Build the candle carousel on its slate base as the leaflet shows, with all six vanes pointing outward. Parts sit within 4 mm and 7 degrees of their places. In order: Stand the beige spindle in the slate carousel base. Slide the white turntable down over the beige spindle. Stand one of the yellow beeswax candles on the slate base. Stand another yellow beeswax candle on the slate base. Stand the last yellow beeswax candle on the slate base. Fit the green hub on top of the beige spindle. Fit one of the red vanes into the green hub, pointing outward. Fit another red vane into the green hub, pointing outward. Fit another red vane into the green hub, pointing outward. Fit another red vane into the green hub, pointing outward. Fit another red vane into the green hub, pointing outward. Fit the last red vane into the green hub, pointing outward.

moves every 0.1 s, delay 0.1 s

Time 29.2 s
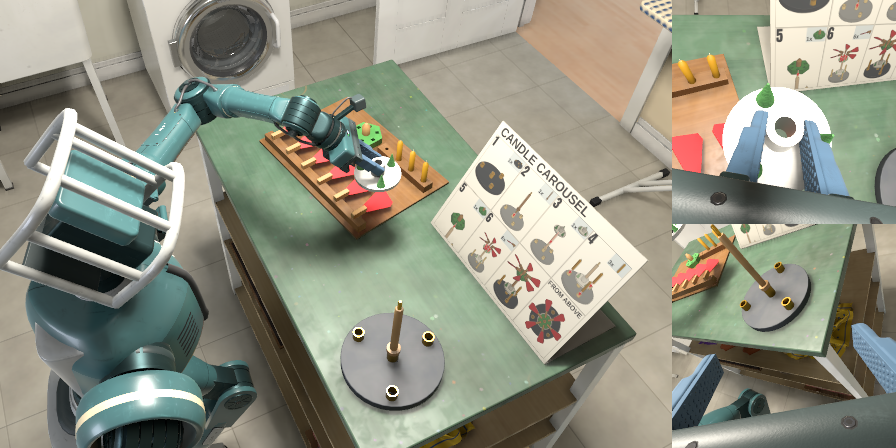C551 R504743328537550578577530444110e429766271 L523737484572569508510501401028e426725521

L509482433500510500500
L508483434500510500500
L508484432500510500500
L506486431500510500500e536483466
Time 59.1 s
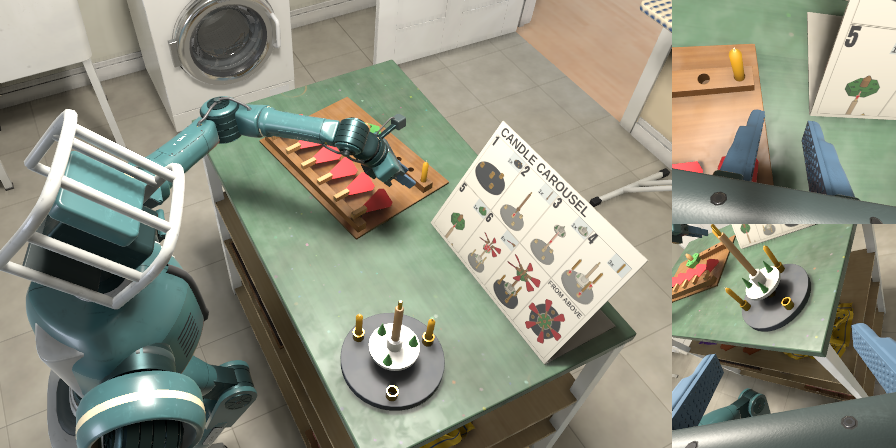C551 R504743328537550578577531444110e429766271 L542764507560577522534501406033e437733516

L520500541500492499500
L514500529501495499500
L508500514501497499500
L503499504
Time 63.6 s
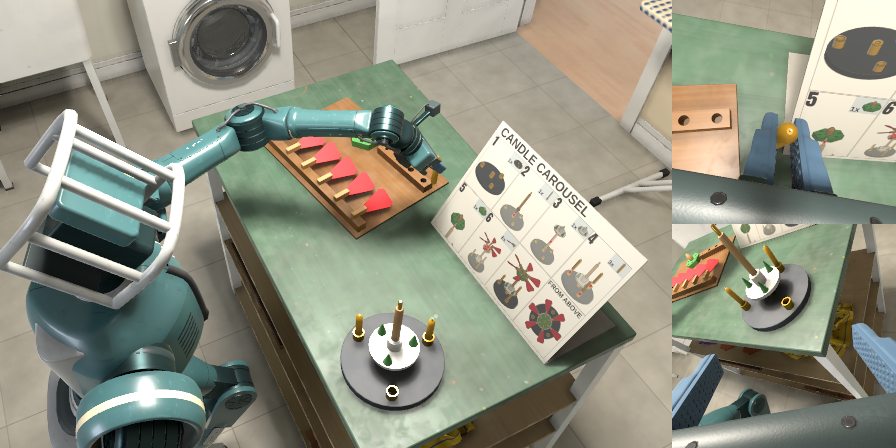C551 R504743327537550578577531444110e429766271 L557752499560577524536501407012e453728504

L503475436500507500500
L502477437500507500500
L501478436500507500500
L499480436500507500500
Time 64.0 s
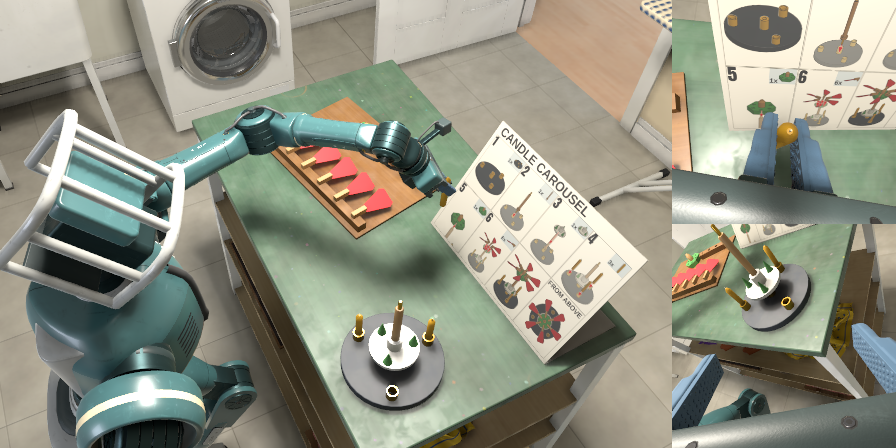C551 R504743328537550578577531444110e429766271 L558742473562577518527501404012e459723496

L498482434500507500500
L496486435500507500500
L495488434499507500500
L492493434499507500500
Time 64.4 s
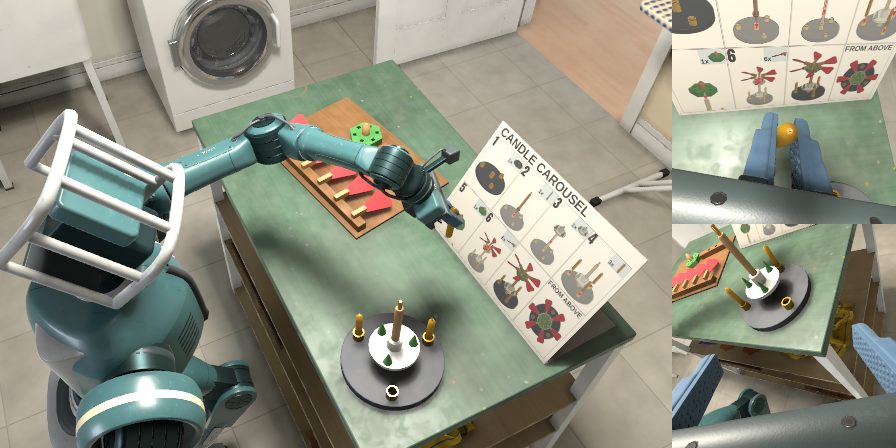C551 R504743328537550578577531444110e429766271 L557735445563577512517501401012e466718484

L490497433500507500500
L486504435500507500500
L482511436500508500500
L478520441500507500500
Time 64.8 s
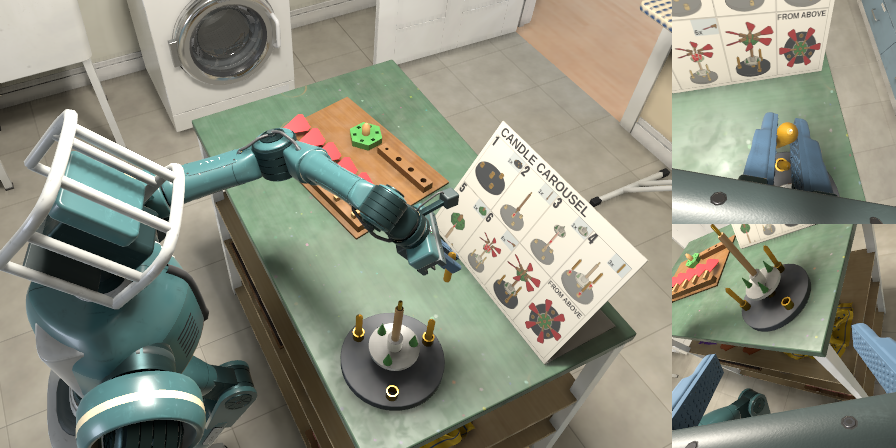C551 R504743327537550578577531444110e429766271 L553735418564577505507501400012e471716471

L474528446499507500500
L471537453499506500500
L469542462500505500500e503518492
L469545471500504500500e502517495
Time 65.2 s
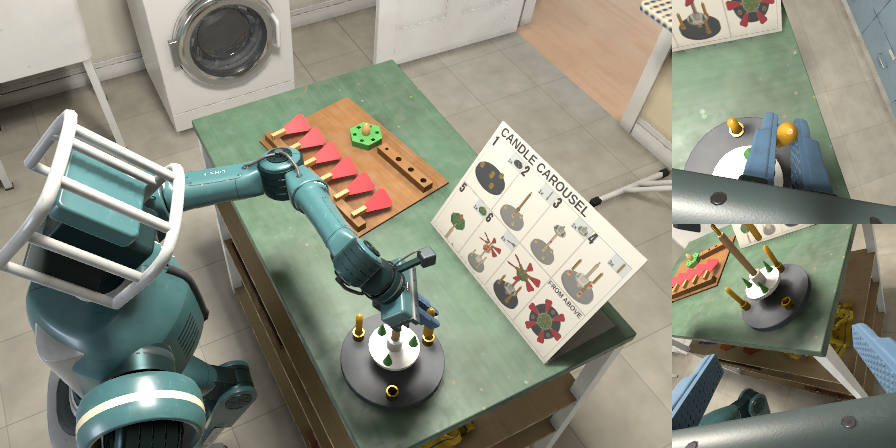C551 R504743327537550578577531444110e429766271 L542747396565576499498501400012e474721463

L472543479500503500500e501519498
L478536487500502501500
L485524492499502501500
L492512497
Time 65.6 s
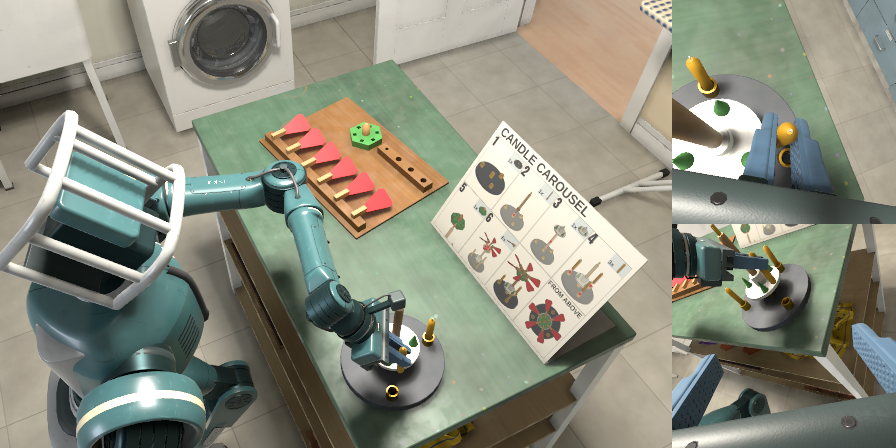C551 R504743327537550578577531444110e429766271 L531764388564576496493500400012e475729461

L497505499
hold
hold
L499505496501500500500
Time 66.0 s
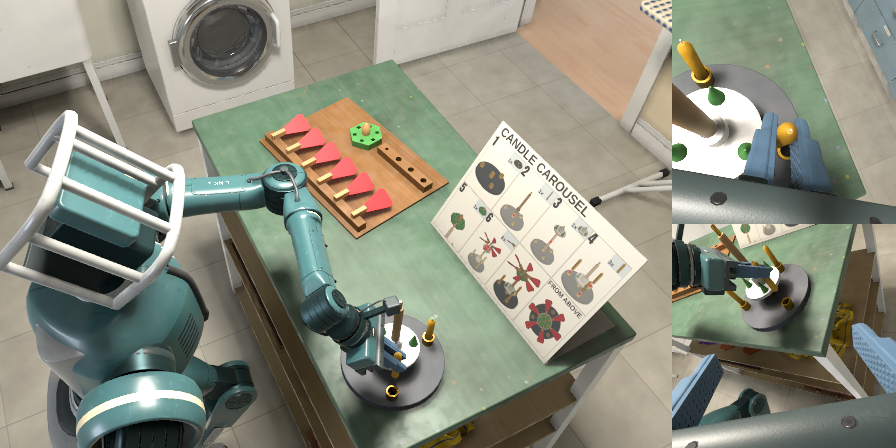C551 R504743327537550578577531444110e429766271 L531766387564577496493500400013e474730461

L498509492
L498511490
L498508491
L498507494
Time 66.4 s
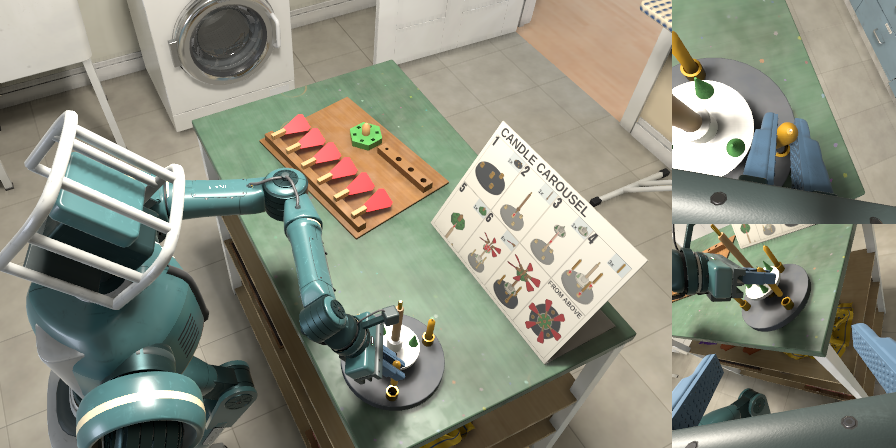C551 R504743327537550578577531444110e429766271 L530769384564577496493501400012e475731459

L499505496
L500505499500499500500
L500506500
L500507500
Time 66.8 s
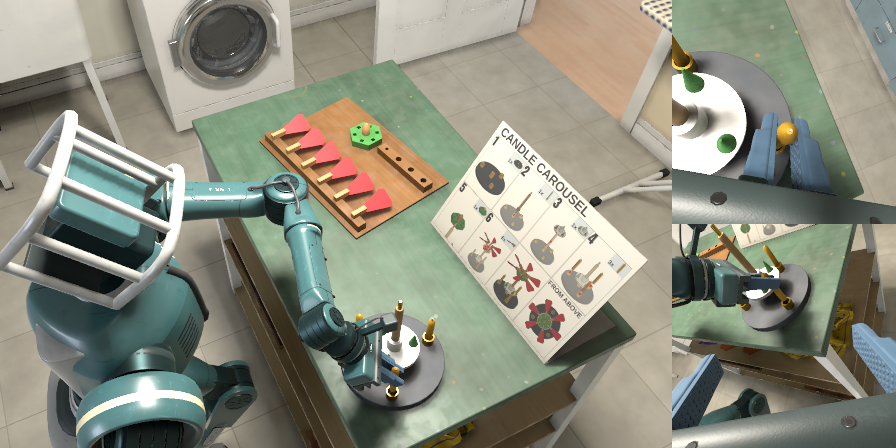C551 R504743328537550578577531444110e429766271 L530772383564577497494501400012e475733457

L500506500
L500506500
L500507500
hold
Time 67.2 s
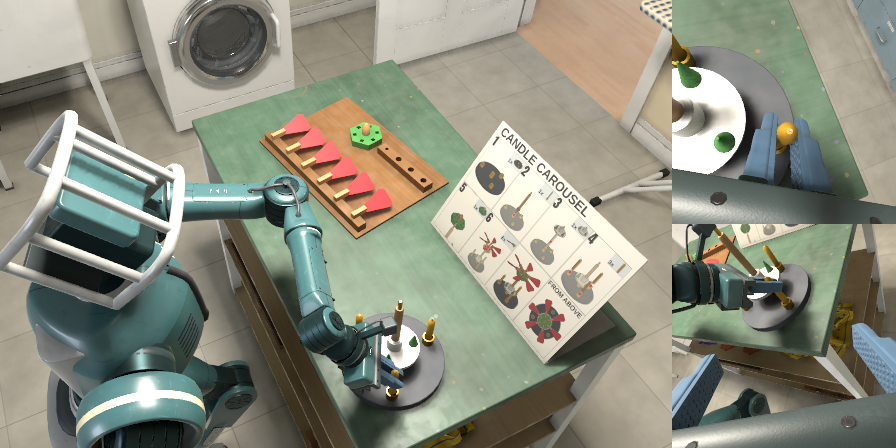C551 R504743327537550578577531444110e429766271 L530774383564577497494501400012e475734457

hold
hold
L500503500
L500507500
L500508500
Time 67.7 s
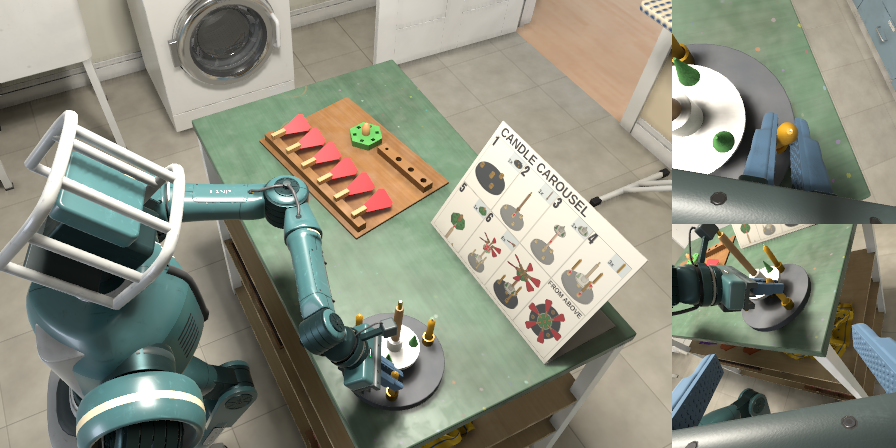C551 R504743327537550578577531444110e429766271 L530775383564577497494501400012e475735457

L500505500
hold
L500501500500500500513
hold
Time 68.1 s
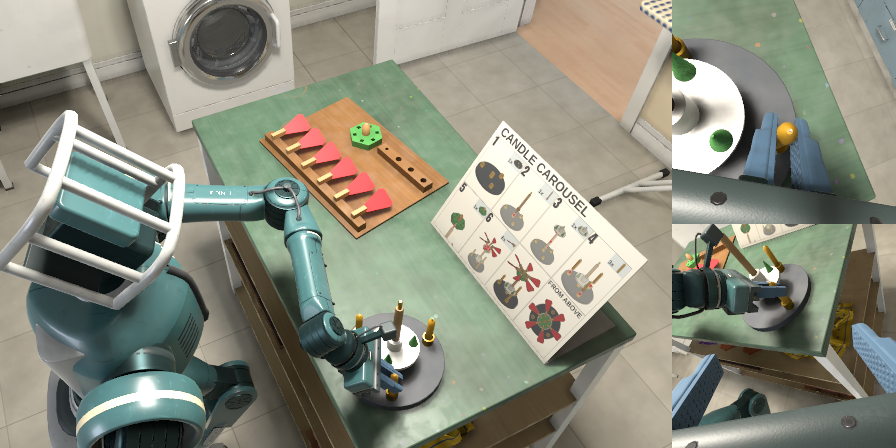C551 R504743328537550578577531444110e429766271 L530778383564577497494501400012e475736457

hold
hold
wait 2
L497496500
L493492501
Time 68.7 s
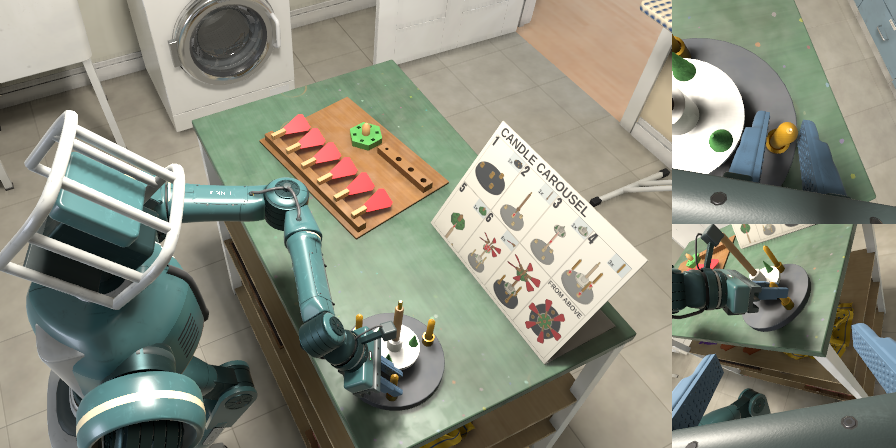C551 R504743328537550578577531444110e429766271 L530778383564577497494501400025e475736457

L488486501
L485481502
L481476507
L479474514501498500500
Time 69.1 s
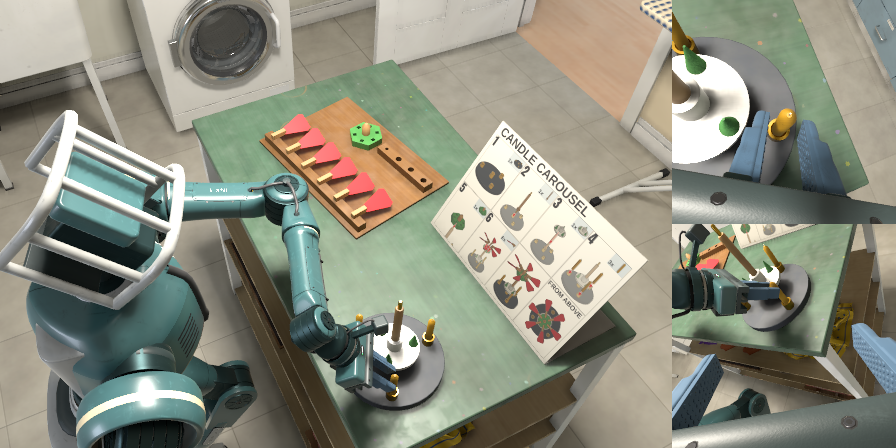C551 R504743328537550578577531444110e429766271 L525773383564577497494501400025e475734458

L483477525501496500500
L489484534500495500520
L495491544500494500500
L498495551500493501500
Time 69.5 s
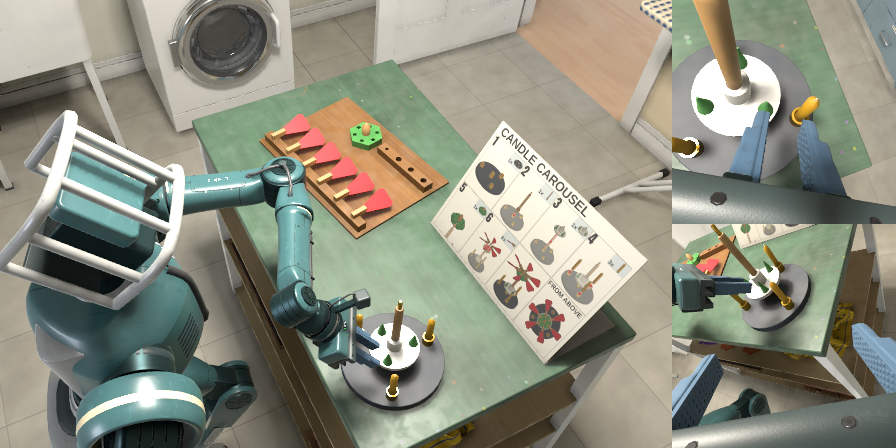C551 R504743327537550578577531444110e429766271 L518763392565576500498501400025e473729466

L500497558500492501500
L500498564500491500500
L500498569501490500500
L500498570501490500500
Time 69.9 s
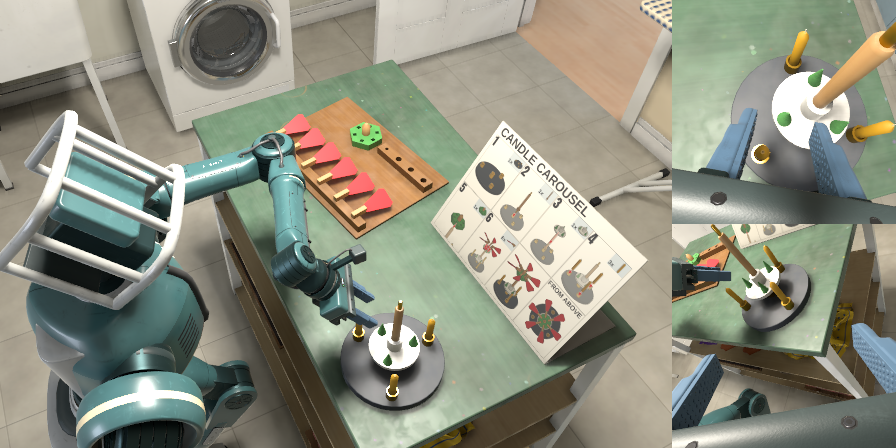C551 R504743327537550578577531444110e429766271 L517762416564577506509501400045e467730485

L500499567500490500500e467498543
L500500569500490500500
L500500568500490500500
L500502568500490500500
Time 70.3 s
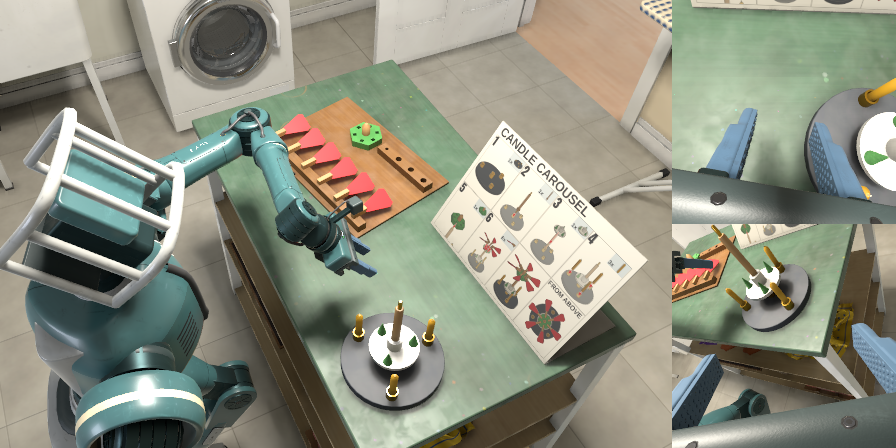C551 R504742327537550578577531444110e429765271 L517761445563576515523501403045e452729504

L500501567500490500500
L500501568501490500500
L500502568501490500500
L500503568500490500500e464497518
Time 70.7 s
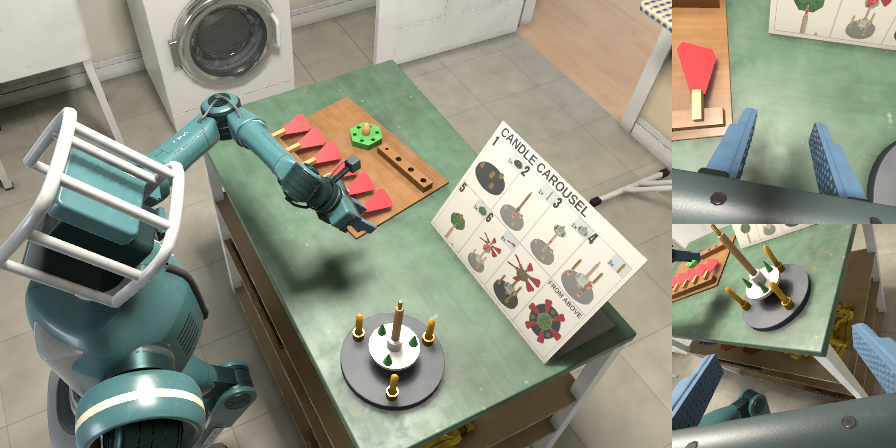C551 R504743328537550578577531444110e429766271 L517761473560576524536501407045e436731516

L500504568500490500500
L500504567500491500500
L500504568500491500500
L499505568500490500500
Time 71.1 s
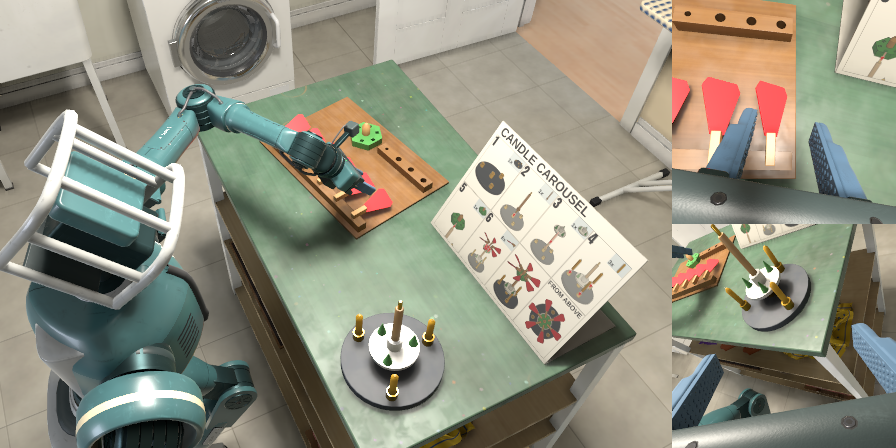C551 R504743327537550578577531444110e429766271 L516763501556576532549501413045e422730522

L499506568500490500500
L500506568501490500500
L500506567501490500500e492497502
L499507567500490500500
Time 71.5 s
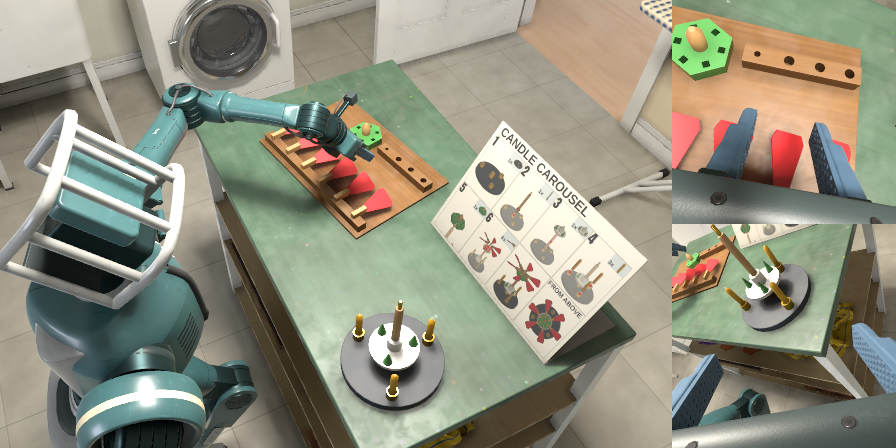C551 R504743327537550578577531444110e429766271 L515765529551577539560501420045e415731524

L499506562500491499500
L500506556501492499500
L501504543501494500500
L501503530500496500500
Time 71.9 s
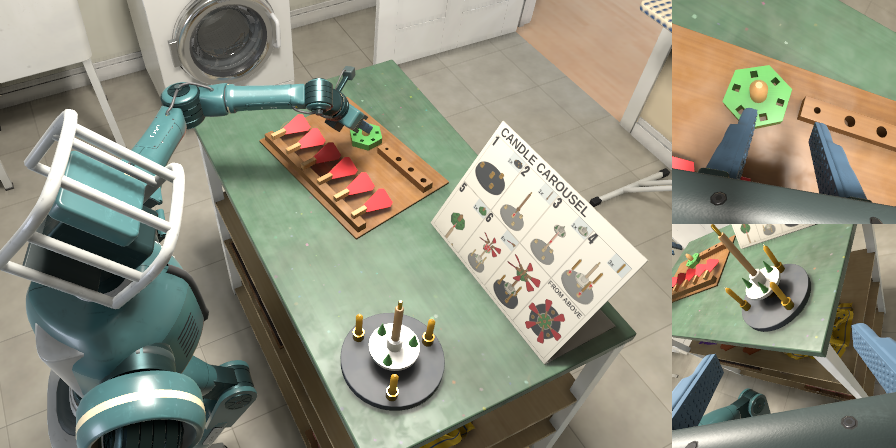C551 R504743328537550578577531444110e429766271 L514768556545576546570501429045e415731524

L500502515
L500501505
hold
hold
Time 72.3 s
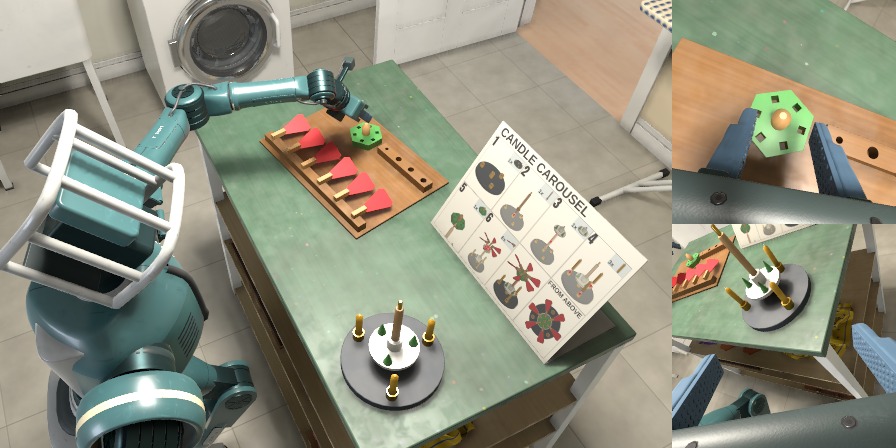C551 R504743327537550578577531444110e429766271 L514769564544577547573501431045e417731524

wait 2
L503509502
L506520504500499500500
L508530507
L509532508
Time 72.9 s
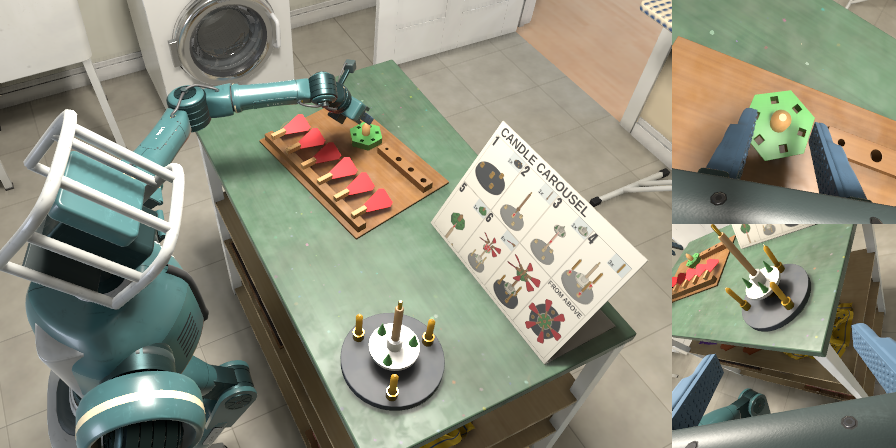C551 R504743327537550578577531444110e429766271 L516773565544577547573501432045e418733523

L507528507
L505521505
L503512503
L501506502
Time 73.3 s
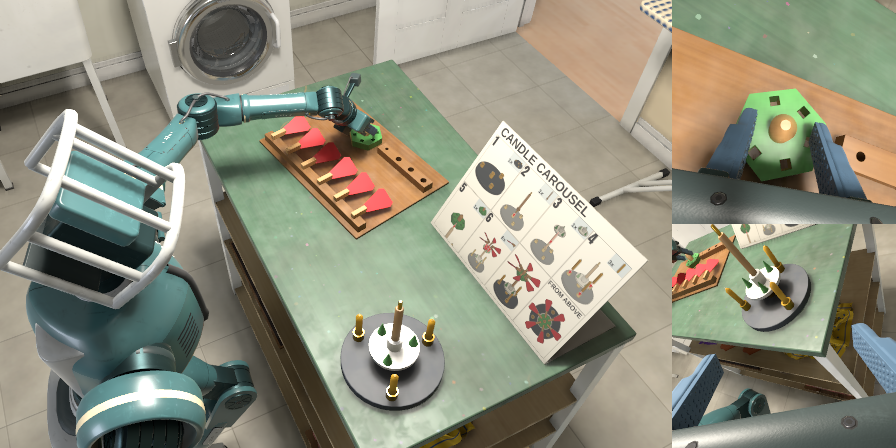C551 R504743328537550578577531444110e429766271 L519784567543577548573501432045e423737522

hold
hold
L501500500500500500460
L501500500500500500460
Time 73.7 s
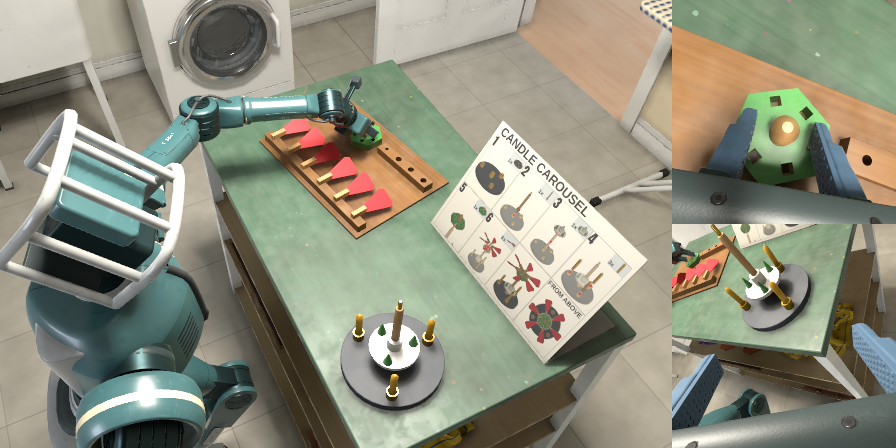C551 R504743328537550578577531444110e429766271 L519786568543576548573501432045e423737521

L500500500500500500460
L500500500500500500466
hold
L500500500
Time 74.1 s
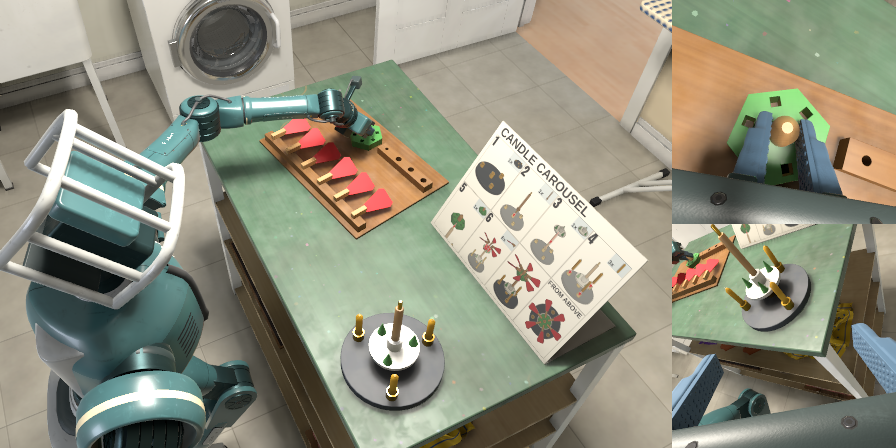C551 R504743327537550578577531444110e429766271 L519786568543576548573501432021e423737521

L500499500
L500495500
L500489500
L500481500
